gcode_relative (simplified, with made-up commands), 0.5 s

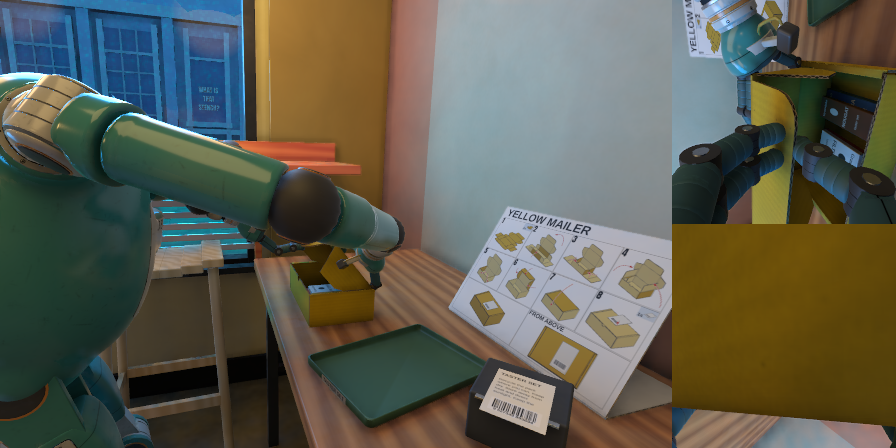R 592 -97 109, 27 79 -56, -21 61 76, 100, tips 0 -60 145, 12 57 147, -12 57 147. L 438 -82 190, 88 -16 -45, -44 9 -90, 2, tips 0 12 147, 12 -7 146, -12 -7 147. Base. Camera 84 -851 401, 49 85 -20, 87 -50 3

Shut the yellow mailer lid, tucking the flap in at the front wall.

T1 G91 G1 X0.0 Y0.0 Z0.0 A0.0 B0.0 C0.0 S84.9
T2 G91 G1 X0.3 Y0.1 Z-0.8 A0.0 B0.0 C0.0 S0.5
T2 M100 (thumb) 0.0 1.5 0.8
T2 M100 (middle) 0.0 -0.3 0.2
